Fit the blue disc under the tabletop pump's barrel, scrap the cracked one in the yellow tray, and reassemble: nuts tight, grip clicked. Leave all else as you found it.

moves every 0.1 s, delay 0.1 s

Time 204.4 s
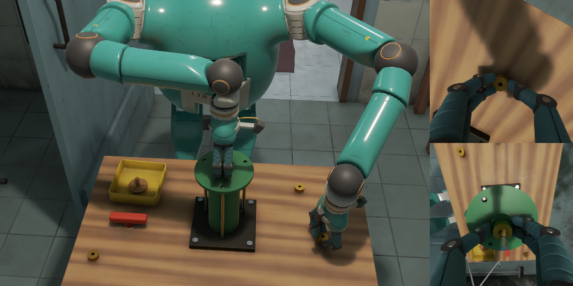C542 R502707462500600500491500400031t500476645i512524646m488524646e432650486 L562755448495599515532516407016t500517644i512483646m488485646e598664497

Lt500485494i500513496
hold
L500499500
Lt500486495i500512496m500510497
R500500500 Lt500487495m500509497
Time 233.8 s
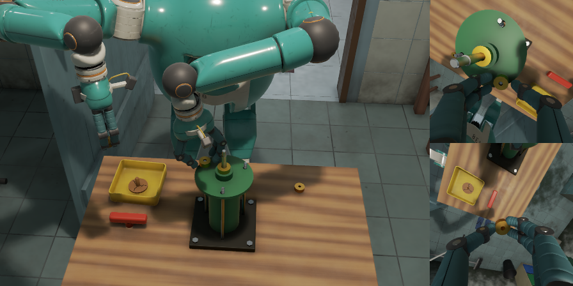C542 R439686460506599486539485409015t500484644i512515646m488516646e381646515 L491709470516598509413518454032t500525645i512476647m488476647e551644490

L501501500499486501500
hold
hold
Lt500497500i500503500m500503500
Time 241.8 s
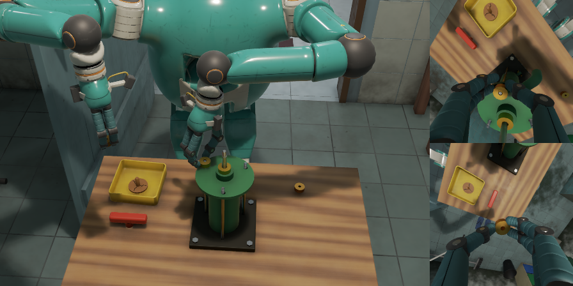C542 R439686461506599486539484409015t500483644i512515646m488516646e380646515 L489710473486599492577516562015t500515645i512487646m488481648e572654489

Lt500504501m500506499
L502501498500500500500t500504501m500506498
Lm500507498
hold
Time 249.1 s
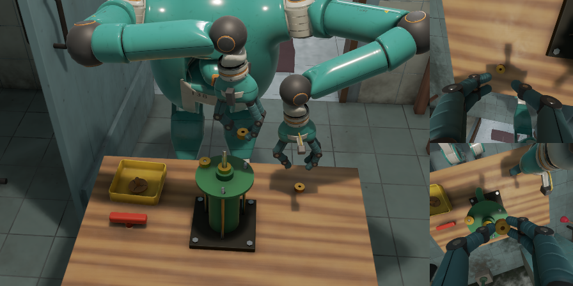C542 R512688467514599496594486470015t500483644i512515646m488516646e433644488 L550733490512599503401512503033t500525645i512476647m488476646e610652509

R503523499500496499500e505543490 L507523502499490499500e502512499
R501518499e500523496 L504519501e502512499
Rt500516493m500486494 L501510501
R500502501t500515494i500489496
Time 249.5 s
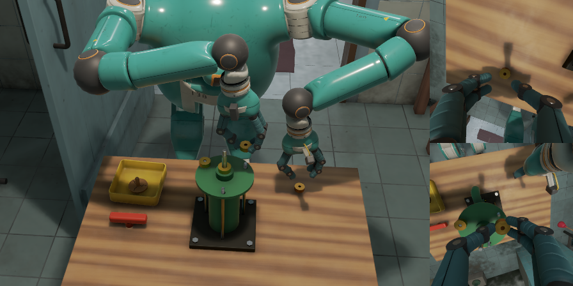C542 R513697467515599496596484477015t500483644i512515646m488516646e435659484 L553743491514599503402515485033t500525645i512476647m488476646e611657509

Ri500490496
Rm500487495
Rt500515494
hold
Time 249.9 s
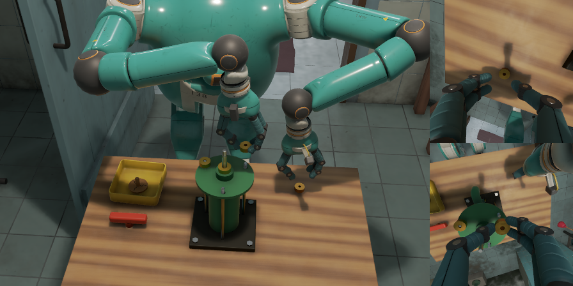C542 R513698467515599496596484476016t500483645i512515646m488516646e435660484 L553743491514599503402515486033t500525645i512476647m488476646e611657508

hold
R501505500 L500509500
R501512501 L500518500
R501518500 L501523499
R501518500t500514494m500488495 L500522499
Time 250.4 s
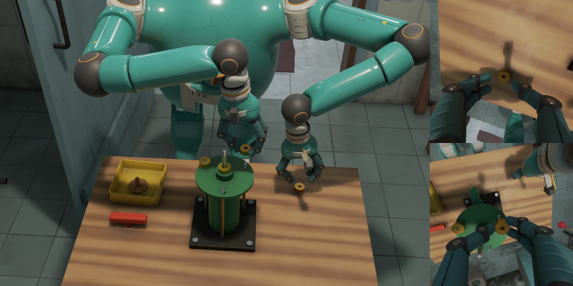C542 R514701468515599496596484476016t500483645i512515646m488516646e435661484 L553748491514599503402515485033t500525645i512476647m488476646e610659507

R500516500 L500518500
R500511500 L500513500
R500508500t500515494 L500508501
R500506500
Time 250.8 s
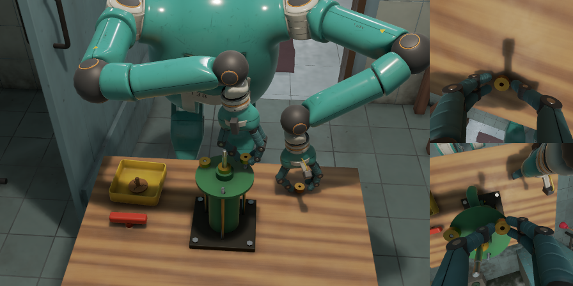C542 R514707467515599496596484476016t500483645i512515646m488516646e434665484 L553755490514599503402515486033t500525645i512476647m488476646e609664506

R500504500
hold
hold
L500500500
hold
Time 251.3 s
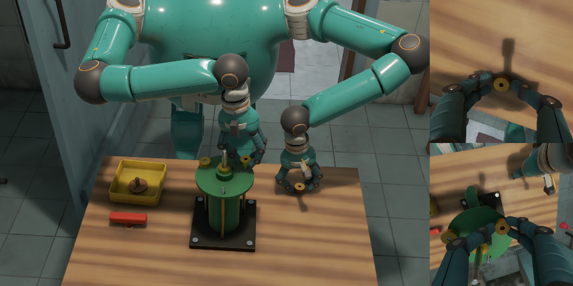C542 R514708467515599496596484476016t500483645i512515646m488516646e434666483 L553755490514599503402515485033t500525645i512476647m488476646e609664506

hold
Lt500501501
R500499500
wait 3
L500501500t500494500i500505500m500505500
L500502500
Lt500494500i500505500
Lt500496500i500505500m500505500
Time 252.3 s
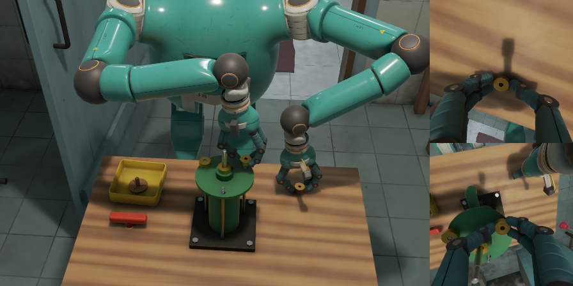C542 R514708467515599496596484476016t500483645i512515646m488516646e434666483 L553755490514599503402514486025t500521646i512479647m488479646e609664505

Lt500496498i500503499m500503499
Lt500485493i500510496m500511496
Lt500475487i500517492m500519492
Lt500475487i500518492m500520492
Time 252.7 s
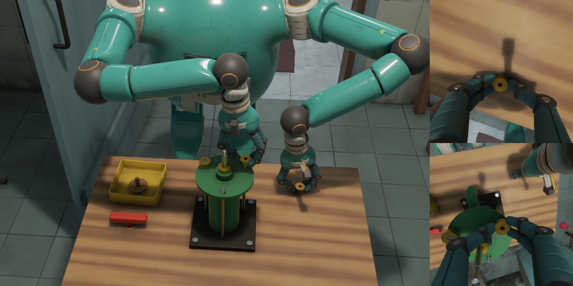C542 R514708467515599496596484476016t500483645i512515646m488516646e434666483 L553755490514599503402514485018t500517645i512483646m488482646e609664505

L500498500t500474487i500520492m500521491
R500503500 L500486499m500521491
R500506500 L500473499500499500500
R500506500e499502500 L501465496498491500500t500476488e506478510
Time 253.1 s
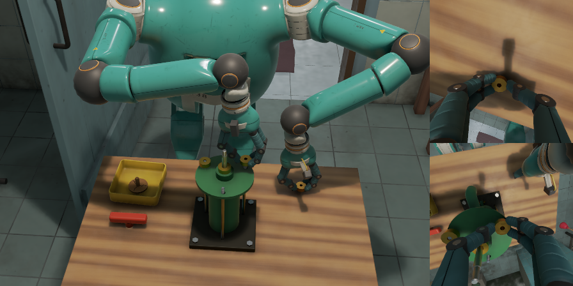C542 R514708467515599496596484476016t500483645i512515646m488516646e434666483 L553755491514599503402515485015t500515644i512484645m488483646e610663506

R501504500500501500500e500502500 L503463494497481501500e508478513
R501502500500504500500 L505464490495467502500e511480516
R501500501500510500500 L507467487494456503500t500477489i500519493m500520492
R501500501500528500500 L507468485494451504500
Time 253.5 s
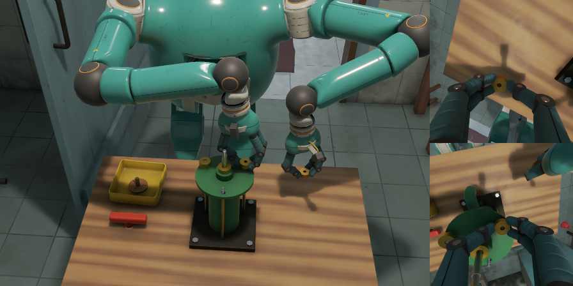C542 R514711467515599496595485474016t500483645i512515646m488516646e434667483 L554738488512599502410512459015t500515644i512484645m488483646e613654511

R501501502500545500500 L507468485494450504500
R501501502500553500500 L508469486495449504500t500478489i500517492m500519492e508488515
R501501502500555500500 L508469485496449504500t500479490i500517493m500518493e505486513
R502501501500556500500t500516493i500489496m500486495 L508469485498449505500t500480490i500516493m500517493
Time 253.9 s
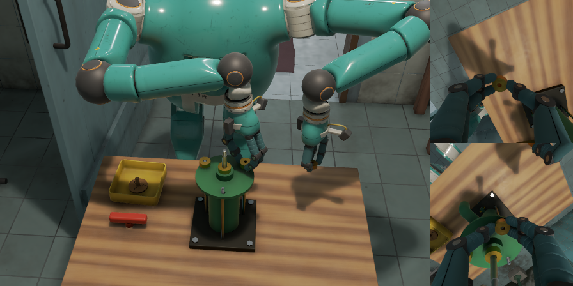C542 R514711468511599490574485434016t500483645i512515646m488517646e436665483 L557726482506600500452503412015t500516644i512484646m488483646e617650518

R502501501500556500500 L507469485498449505500t500480491
R502500501500556500500 L507469485499449505500i500515494
R502500501500556500500i500488495m500485494 L507469485500449505500
R502501500500556500500e517487503 L508469486501449505500e500491506
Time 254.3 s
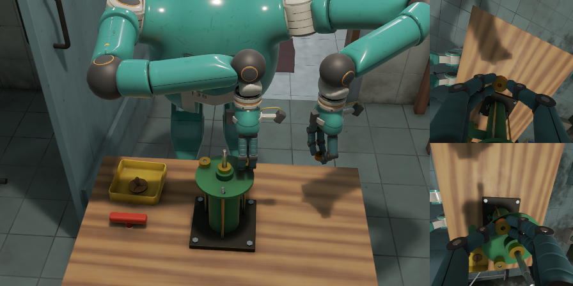C542 R515711468499599485493485401015t500484644i512516646m488517646e442663484 L560711475498600498535499406015t500516644i512484646m488483646e619646523

R502501500499556500500 L507469486502450505500e499490505
R501500500499556500500 L507469486502450505500t500481491m500516494e498490504
R501500500500555500500e513487504 L507470485503451505500e497491502
R501500500500555500500t500516493i500486495m500484494 L507471486504454505500i500514494
